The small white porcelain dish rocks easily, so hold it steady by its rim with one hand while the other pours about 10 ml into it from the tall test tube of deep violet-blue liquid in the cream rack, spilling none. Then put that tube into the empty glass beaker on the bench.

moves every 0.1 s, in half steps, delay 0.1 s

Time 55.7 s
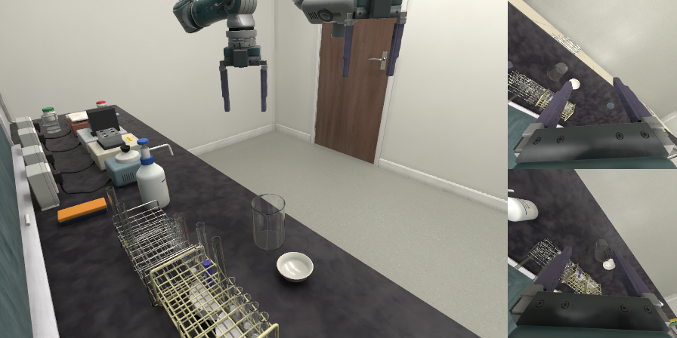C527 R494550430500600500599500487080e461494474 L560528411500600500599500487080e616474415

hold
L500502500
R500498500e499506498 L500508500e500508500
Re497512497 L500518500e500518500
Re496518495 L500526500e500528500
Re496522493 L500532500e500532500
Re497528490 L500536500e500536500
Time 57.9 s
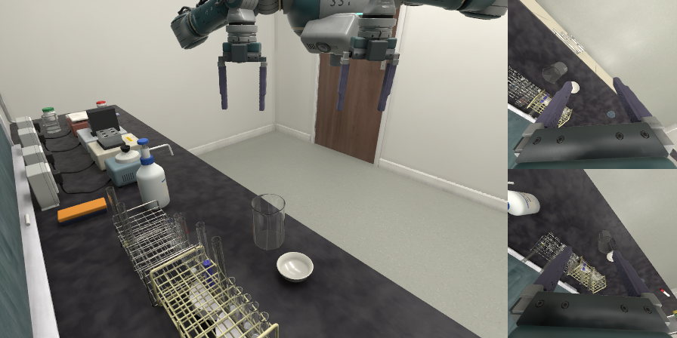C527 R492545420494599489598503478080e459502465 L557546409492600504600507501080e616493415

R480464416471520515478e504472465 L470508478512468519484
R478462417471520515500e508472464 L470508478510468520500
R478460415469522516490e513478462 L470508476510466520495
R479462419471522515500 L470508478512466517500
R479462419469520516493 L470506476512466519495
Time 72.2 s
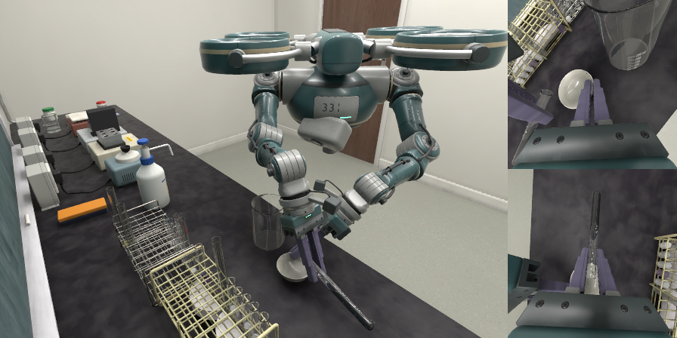C527 R529619359524592469421500439016e506571432 L518625381427568488512529595004e605579423

hold
hold
hold
hold
hold
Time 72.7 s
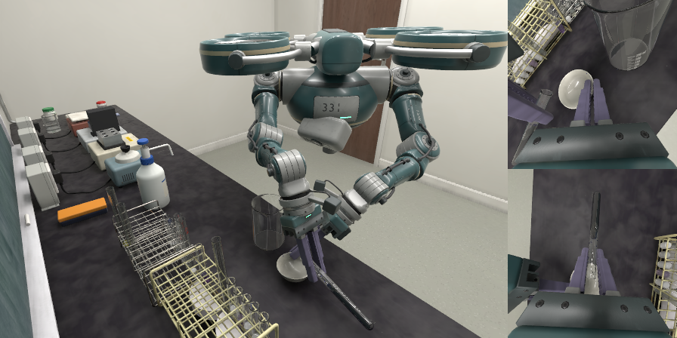C527 R529619359524592469421500439016e506571432 L518625381427568488512529595004e605579423

hold
hold
hold
hold
hold
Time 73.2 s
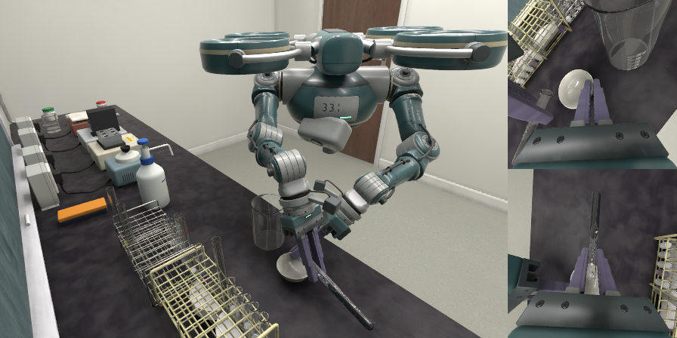C527 R529619359524592469421500439016e506571432 L518625381427568488512529595004e605579423

hold
hold
hold
hold
hold
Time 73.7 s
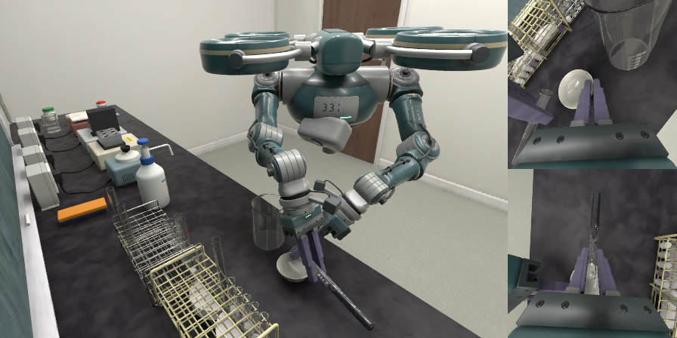C527 R529619359524592469421500439016e506571432 L518625381427568488512529595004e605579423

hold
hold
hold
hold
hold
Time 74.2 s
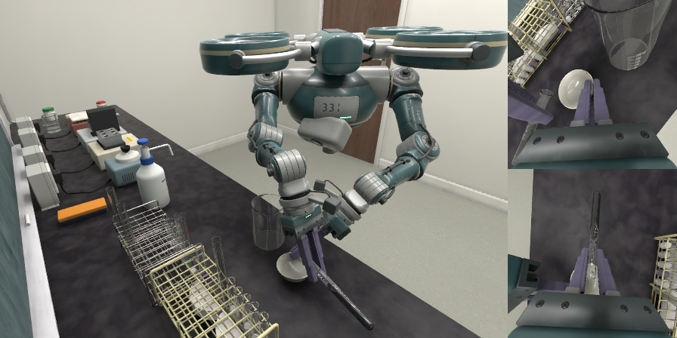C527 R529619359524592469421500439016e506571432 L518625381427568488512529595004e605579423

hold
hold
hold
hold
hold
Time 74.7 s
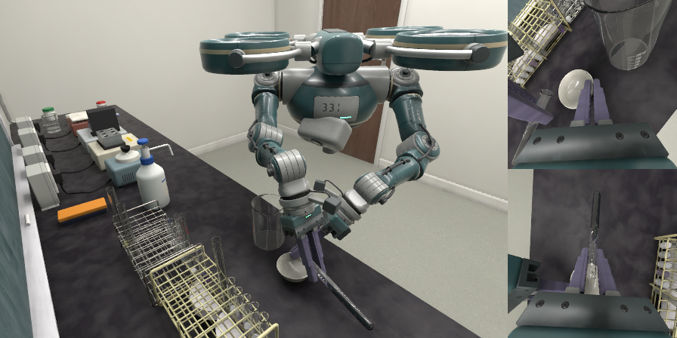C527 R529619359524592469421500439016e506571432 L518625381427568488512529595004e605579423

hold
hold
hold
hold
hold
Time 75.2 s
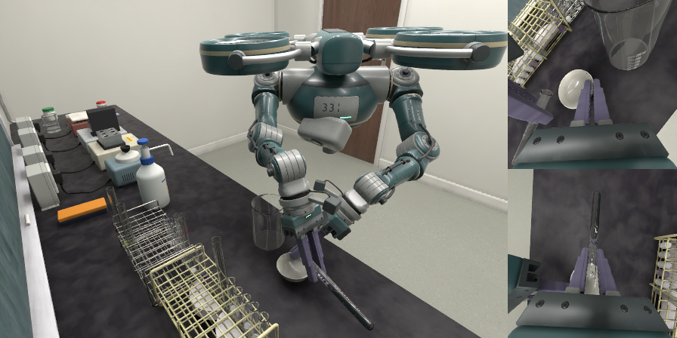C527 R529619359524592469421500439016e506571432 L518625381427568488512529595004e605579423

hold
hold
hold
hold
hold
